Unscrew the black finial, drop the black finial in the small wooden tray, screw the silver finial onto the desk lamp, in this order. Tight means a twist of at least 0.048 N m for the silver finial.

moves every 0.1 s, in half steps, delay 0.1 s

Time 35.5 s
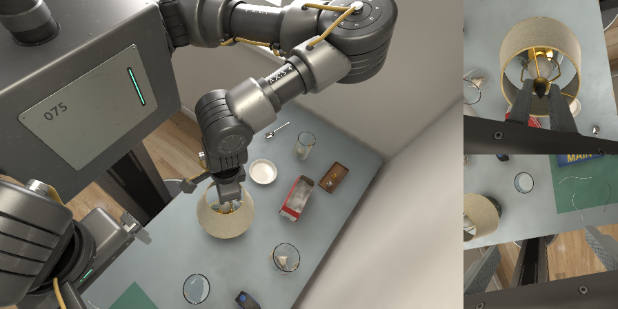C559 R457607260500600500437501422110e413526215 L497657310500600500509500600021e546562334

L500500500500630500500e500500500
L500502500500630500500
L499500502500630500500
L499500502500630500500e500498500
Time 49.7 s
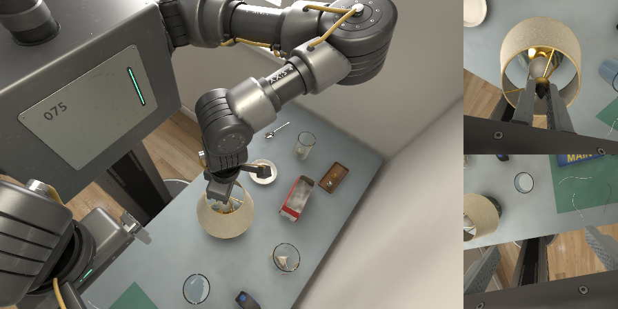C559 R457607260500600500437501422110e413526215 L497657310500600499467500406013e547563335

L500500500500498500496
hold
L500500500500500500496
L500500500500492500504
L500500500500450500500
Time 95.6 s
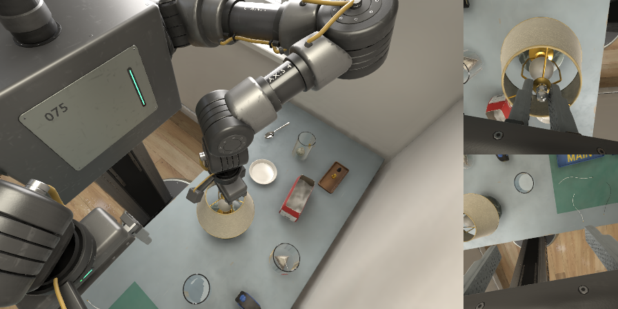C559 R457607260500600500437501422110e413526215 L497657310500600500426500567021e545560335

hold
hold
L499500502500500500496
hold
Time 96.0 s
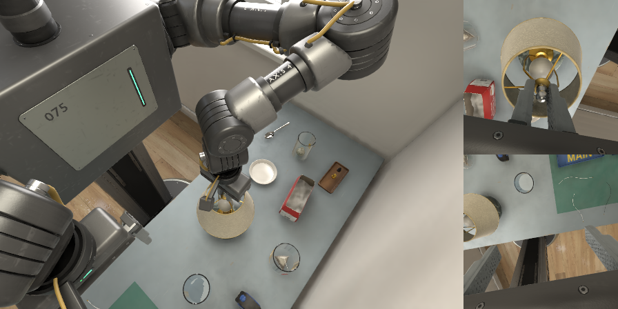C559 R457607260500600500437501422110e413526215 L497657310500600500421500562014e545560335

L501500498500500500496
hold
L501500498500526500500
L501500498500574500500e498496499
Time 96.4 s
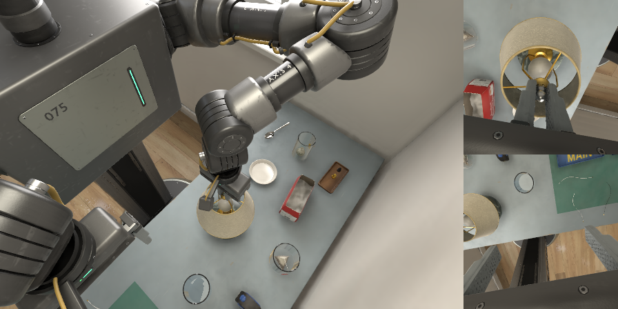C559 R457607260500600500437501422110e413526215 L497657310500600500429500570013e545560335

L501500498500614500500
L501500498500628500500
L503500499500632500500
L503500499500632500500e498498499
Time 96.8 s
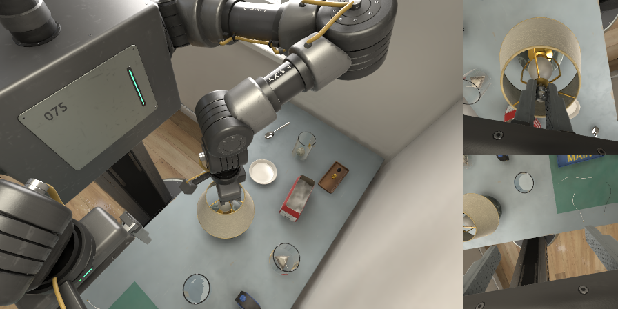C559 R457607260500600500437501422110e413526215 L497657310499600500508500600013e546561334

L503500499500630500500
L501500498498632499500
L501500498498632499500
L501500498500630500500e499500497
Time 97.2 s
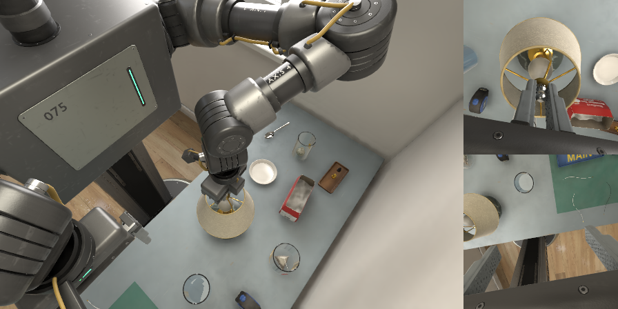C559 R457607260500600500437501422110e413526215 L497657310500600500583500556013e545561334

L501500498500628500500
L501500498500630500500e500496500
L501500498499630502500
L501500498499632502500
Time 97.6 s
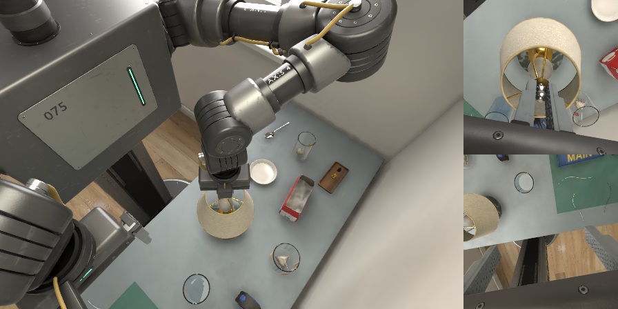C559 R457607260500600500437501422110e413526215 L497657310500600501595500470013e545561334

L501500498499632502500e501498503
L501500498500630500500
L501500498500630500500
L501500498500628500500
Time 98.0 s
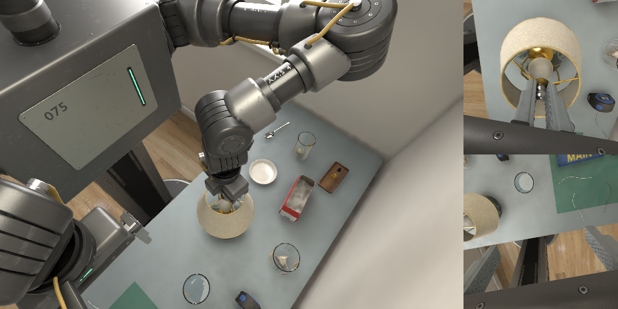C559 R457607260500600500437501422110e413526215 L497657310500600500546500411013e545561334

L501500498499632502500
L501500498499632502500e501500503
L501500498500630500500
L501500498500630500500
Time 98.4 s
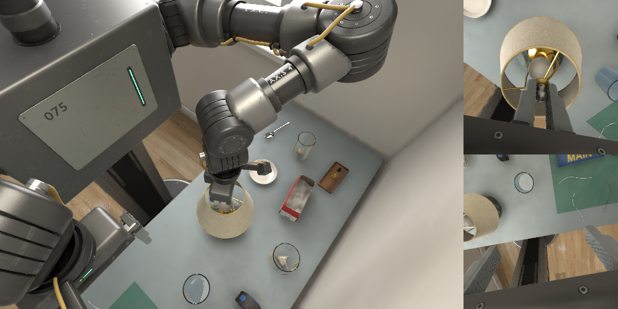C559 R457607260500600500437501422110e413526215 L497657310500600500459500409013e546562334

L501500498500602500500
L501500498500554500500
hold
hold
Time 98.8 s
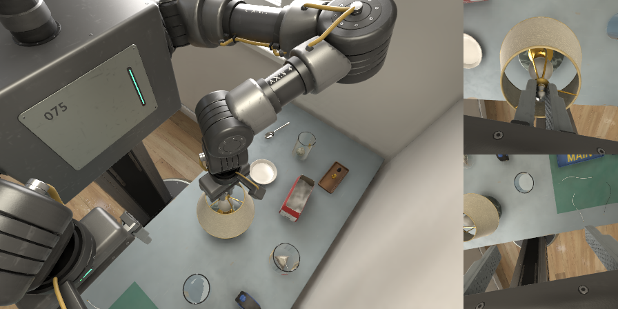C559 R457607260500600500437501422110e413526215 L497657310500600500422500437013e546562334

hold
L500500500500500500515
L500500500500500500508
hold
hold
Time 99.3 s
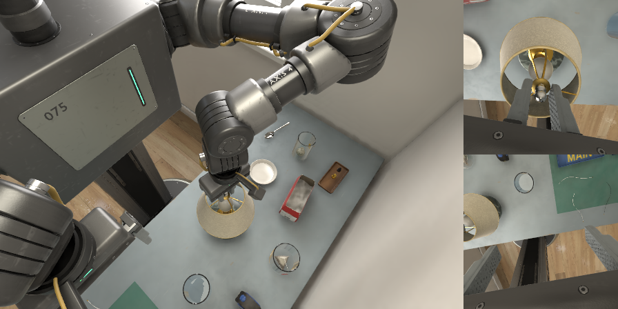C559 R457607260500600500437501422110e413526215 L497657310500600500422500437021e546562334

L500500500500472500500
L500500500500426500500e498496499
L500500500500386500500
L500500500498372499500
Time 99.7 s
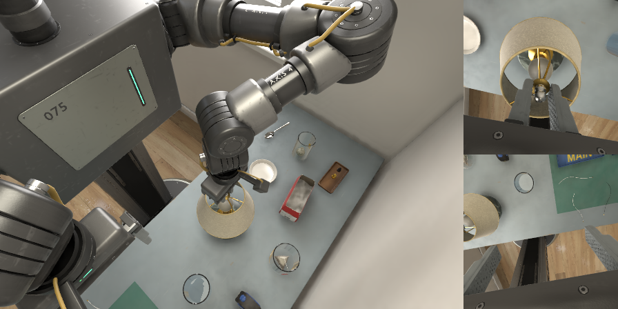C559 R457607260500600500437501422110e413526215 L497657310500600500455500410021e546562334

L500500500500370500500e497494501
L500498500500370500500
L500498500500370500500
L499500502500370500500
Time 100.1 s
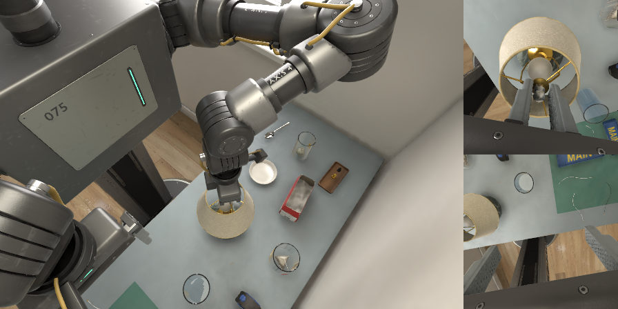C559 R457607260500600500437501422110e413526215 L497657309500600500552500415021e546561334

L499500502500370500500
L500500500500370500500e497494498
L500500500500372500500
L500500500500368500500
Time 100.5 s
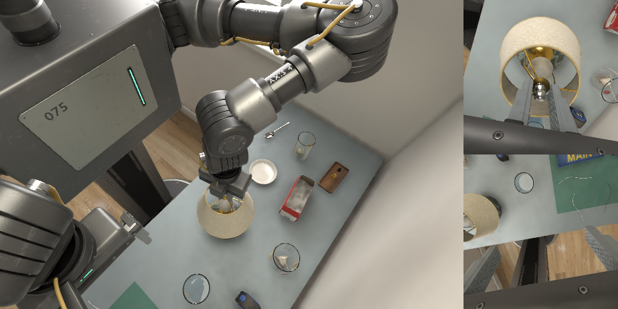C559 R457607260500600500437501422110e413526215 L497657310500600500597500476021e546561334

L500500500500368500500
L500498500501370498500e497496496
L500498500501370498500
L500500500500370500500e496490500
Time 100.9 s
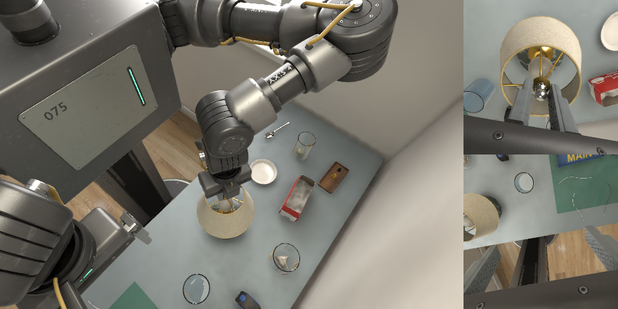C559 R457607260500600500437501422110e413526215 L497657310500600500579500562021e545561334

L500500500500370500500
L500500500500368500500
L499498502500370500500
L499500502500372500500
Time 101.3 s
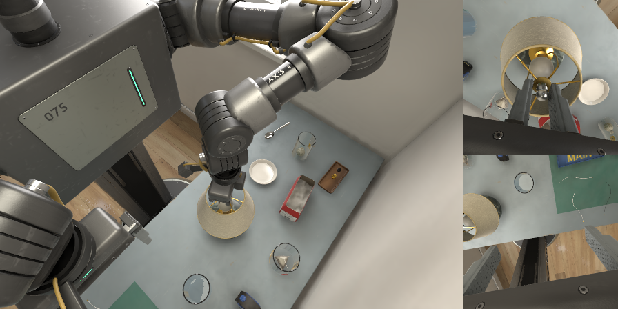C559 R457607260500600500437501422110e413526215 L497657310500600500490500600021e545560334

L500500500500370500500e498496499
L500500500500370500500
L500500500500398500496
L500500500500446500500
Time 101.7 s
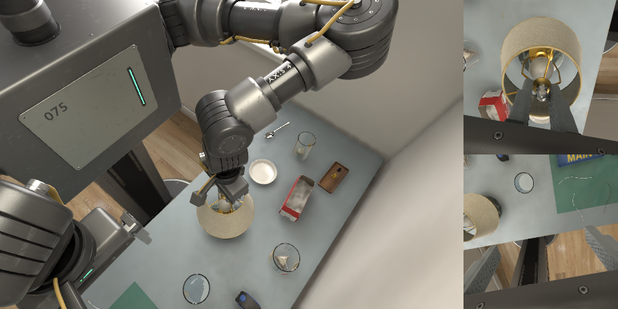C559 R457607260500600500437501422110e413526215 L497657310500600500423500564020e545560334

L500500500
L500498500500498500496
hold
L501500498500500500496
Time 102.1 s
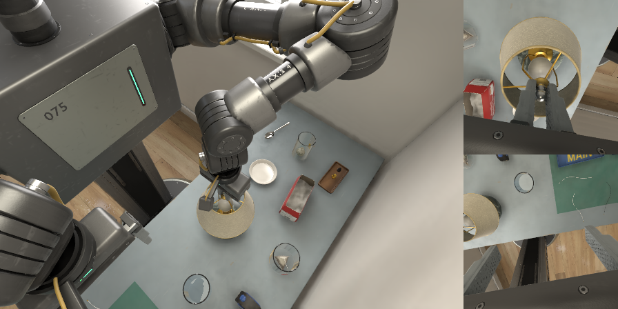C559 R457607260500600500437501422110e413526215 L497657310500600500421500561013e545560334

hold
hold
L501500498500528500500
L501500498500574500500
L501500498500614500500e500498500
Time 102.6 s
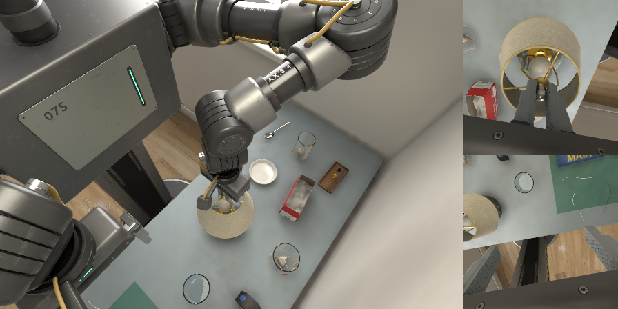C559 R457607260500600500437501422110e413526215 L497657310500600500435500576013e545560334

L501500498500630500500
L501500498500634500500
L501500498500632500500e500498500
L501500498500630500500
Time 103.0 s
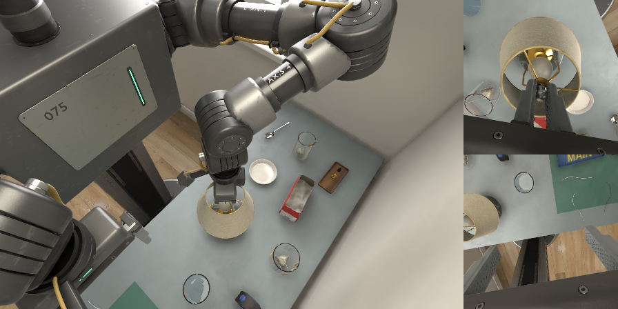C559 R457607260500600500437500422110e413526215 L497657310500600501530500595013e545560334

L501500498500630500500
L501500498500632500500
L501500498499632502500e502502501
L501500498499632502500
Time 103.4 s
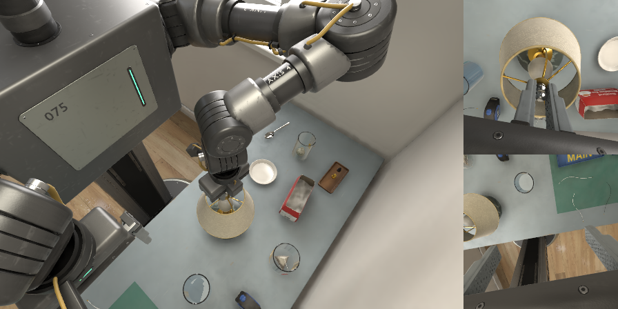C559 R457607260500600500437501422110e413526215 L497657310500600501589500546013e545561334

L501500498500630500500
L501500498498632499500e500502500
L501500498499632502500
L501500498499632502500e500496504
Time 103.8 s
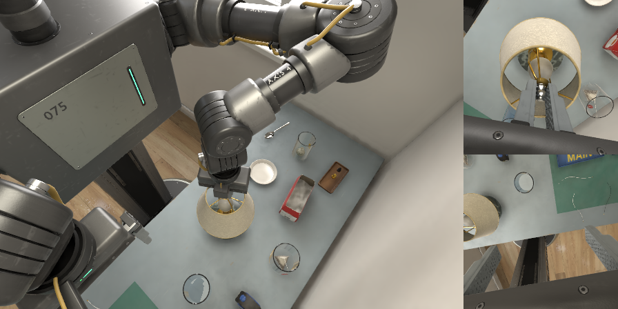C559 R457607260500600500437501422110e413526215 L497657310500600500592500460013e546561334

L501500498500632500500
L501500498498630499500
L501500498500632500500
L501500498500630500500e502500501
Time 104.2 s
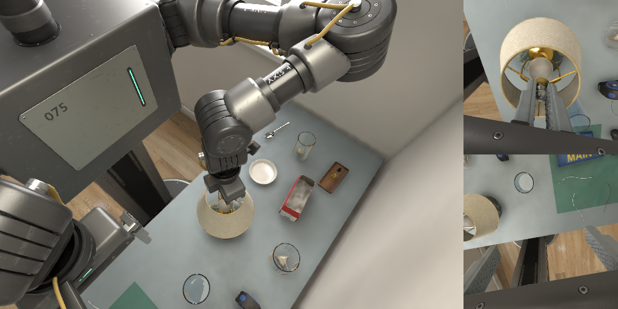C559 R457607260500600500437501422110e413526215 L497657310500600500514500401013e546562334

L501500498500630500500
L501500498500630500500
L501500498500632500500
L501500498500604500500e502498501
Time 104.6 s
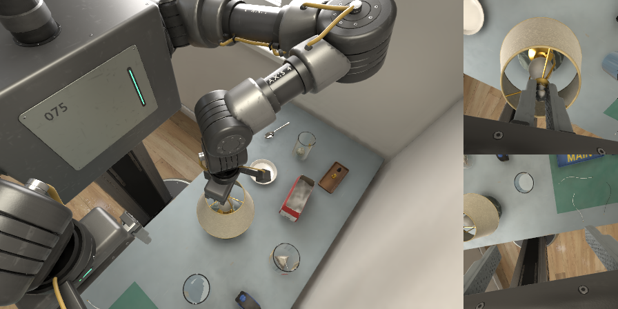C559 R457607260500600500437501422110e413526215 L497657310500600500432500427013e546562334

L501500498500556500500
L501500498500516500500
hold
hold
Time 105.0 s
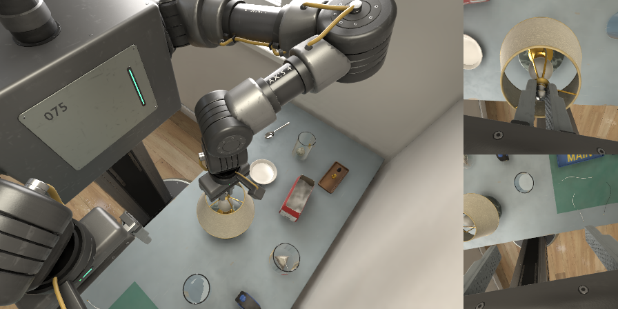C559 R457607260500600500437501422110e413526215 L497657310500600500422500437013e546562334

L501500498500500500515
L501500498500500500508
hold
hold
L500500500500490500500
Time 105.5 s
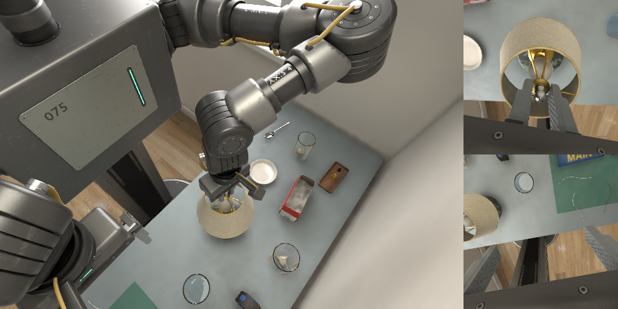C559 R457607260500600500437501422110e413526215 L497657309500600500422500437021e546562334

L499500502500450500500
L499500502500404500500
L499500502500376500500e498496499
L500500500500372500500
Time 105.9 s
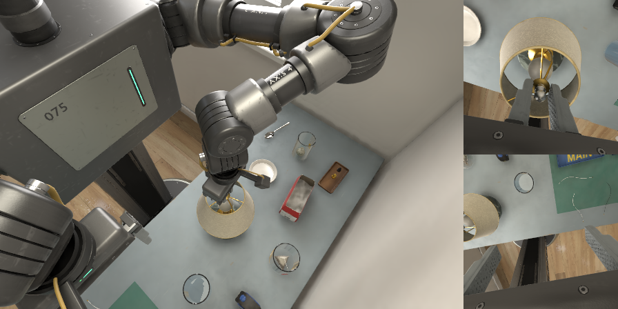C559 R457607260500600500437501422110e413526215 L497657310500600500476500403021e546562334

L500500500500368500500
L500500500500370500500
L500500500500370500500e497496498
L500500500500372500500
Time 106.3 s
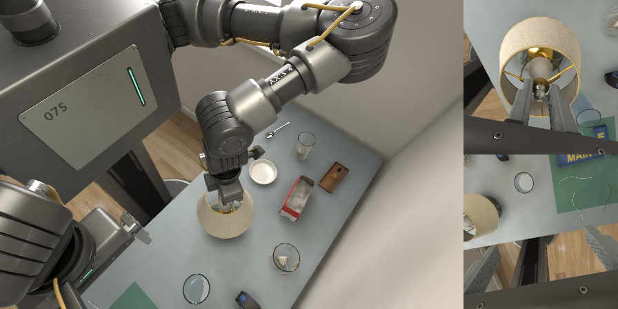C559 R457607260500600500437501422110e413526215 L497657309500600500561500421021e546562334

L500500500500372500500
L499500502500370500500
L499500502501368498500e497492498
L500500500501370498500
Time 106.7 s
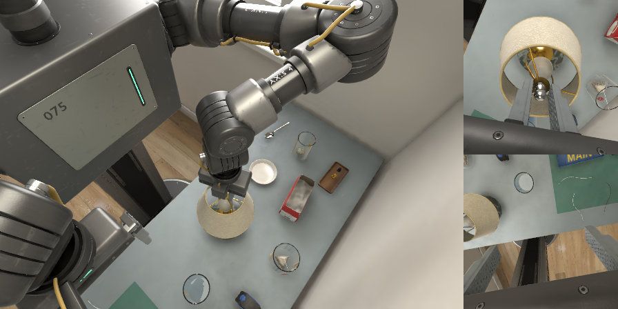C559 R457607260500600500437500422110e413526215 L497657310500600500600500499021e546561334

L500498500500370500500
L500498500500372500500
L499500502500370500500e498496499
L500502500500370500500
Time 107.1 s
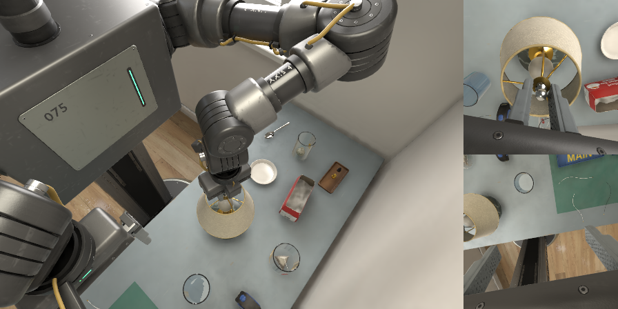C559 R457607260500600500437501422110e413526215 L497657310500600500563500577021e546561334

L500500500500370500500
L500500500500370500500
L500498500501370498500e497496496
L500500500501370498500
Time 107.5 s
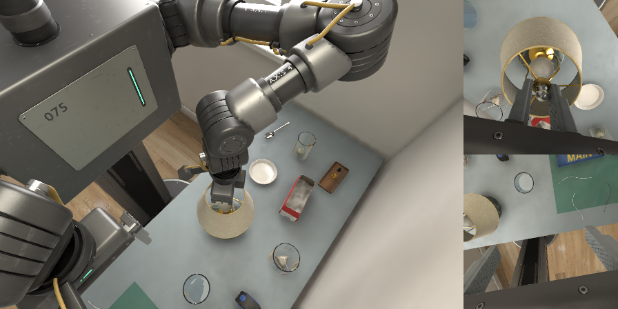C559 R457607260500600500437501422110e413526215 L497657310500600500479500598021e546561334

L500500500500370500500e497492498
L500500500500376500496
L500498500500420500500
L499500502500468500496
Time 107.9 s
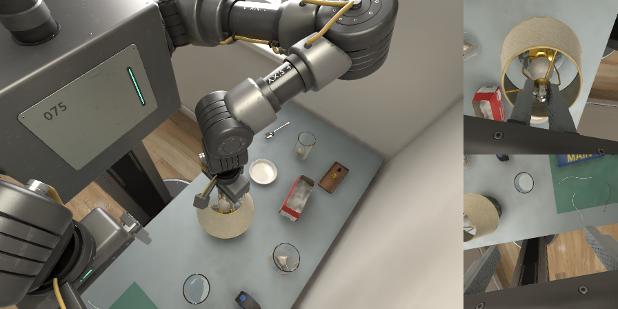C559 R457607260500600500437501422110e413526215 L497657309500600500423500563017e545560334

L499500502500494500496
L500500500500500500496
hold
L501500498500510500496
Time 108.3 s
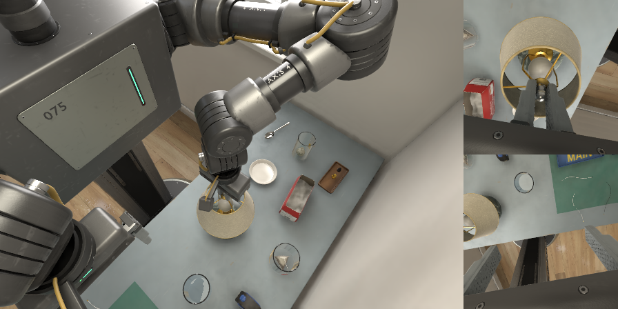C559 R457607260500600500437501422110e413526215 L497657310500600500421500561013e545560334

L501500498500550500500
L501500498500596500500
L501500498500624500500e502502501
L501500498500632500500
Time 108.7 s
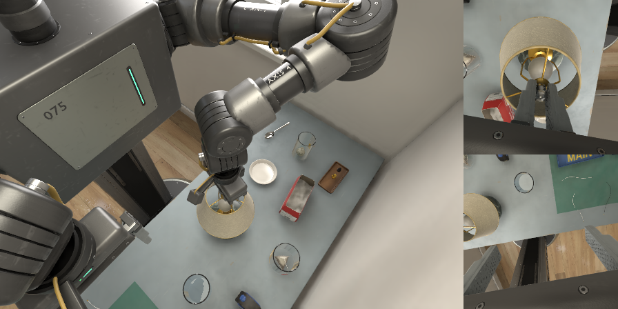C559 R457607260500600500437501422110e413526215 L497657310500600500464500593013e545561334

L501500498500630500500e500500500
L501500498500632500500
L501500498500630500500e500498500
L501500498500632500500
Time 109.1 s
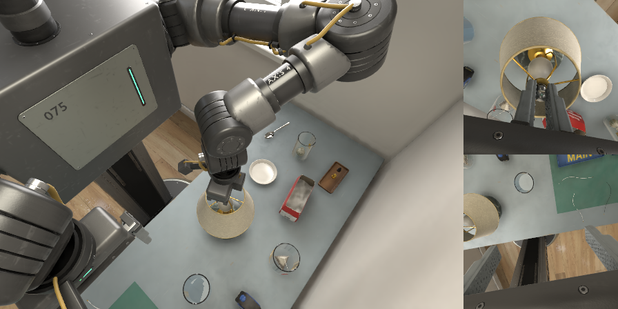C559 R457607260500600500437501422110e413526215 L497657310500600500560500580013e545561334

L501500498500630500500
L501500498499630502500e501500503
L501500498499630502500
L501502498500630500500
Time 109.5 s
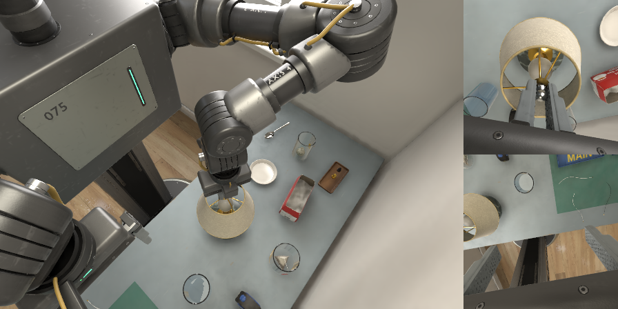C559 R457607260500600500437501422110e413526215 L497657310500600500599500515013e545561334

L501502498500632500500
L501502498500630500500e500500500
L501502498499630502500
L501502498499630502500
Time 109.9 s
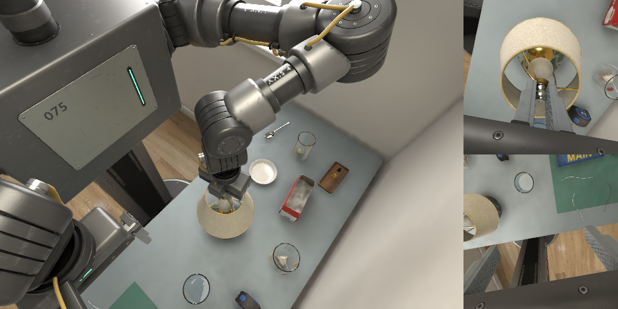C559 R457607260500600500437501422110e413526215 L497657310500600500565500424013e545561334

L501502498499628502500e501498503
L501502498500632500500
L501502498500632500500
L501502498500630500500
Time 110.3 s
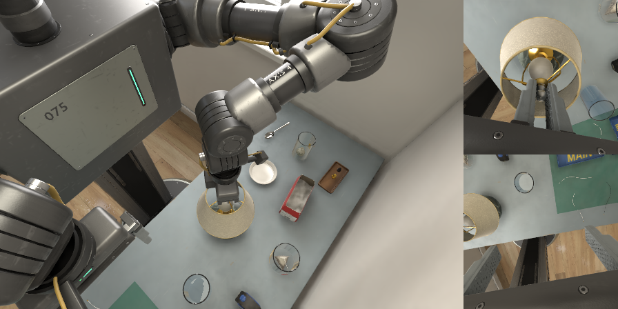C559 R457607260500600500437501422110e413526215 L497657310500600500491500400013e546561334

L501502498500628500500
L501502498500622500500
L501502498500580500500
L501502498500536500500
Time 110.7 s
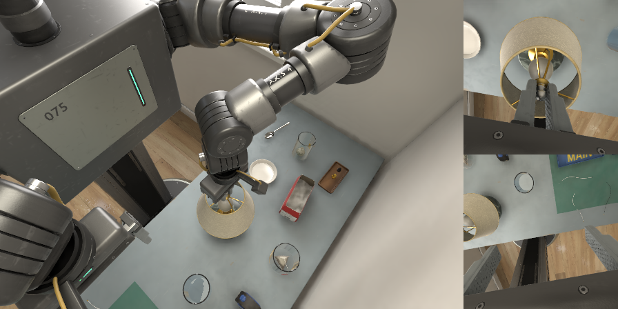C559 R457607260500600500437501422110e413526215 L497657310500600500424500435013e546563334

hold
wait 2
L501502498500498500514
L501502498500498500508
hold
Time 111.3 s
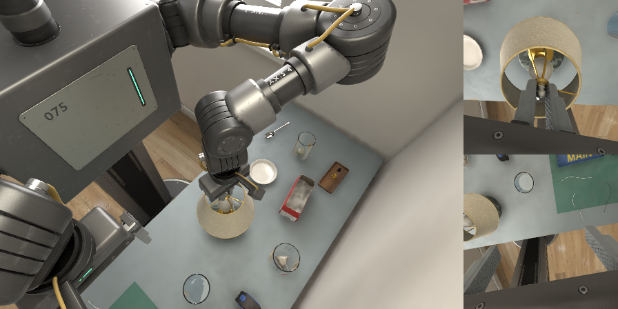C559 R457607260500600500437501422110e413526215 L497657310500600500422500438013e546563334

hold
L499500502500472500500e498492499
L499498502500426500500
L499498502500388500500
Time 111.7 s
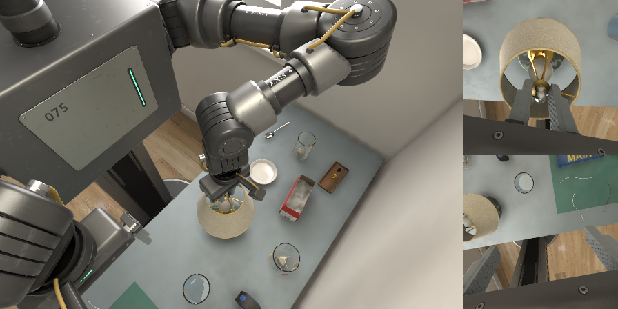C559 R457607260500600500437501422110e413526215 L497658310500600500430500428021e546562334

L500500500500372500500
L500500500500370500500e498498499
L500500500498370499500
L500500500498370499500
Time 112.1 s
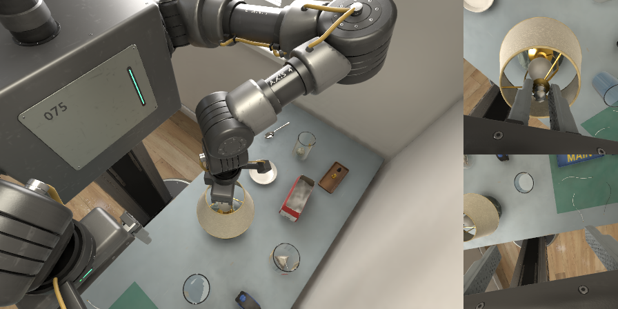C559 R457607260500600500437501422110e413526215 L497657309500600500521500402021e546562334

L499500502500370500500e497494501
L500500500500372500500
L500500500500372500500
L500500500500370500500
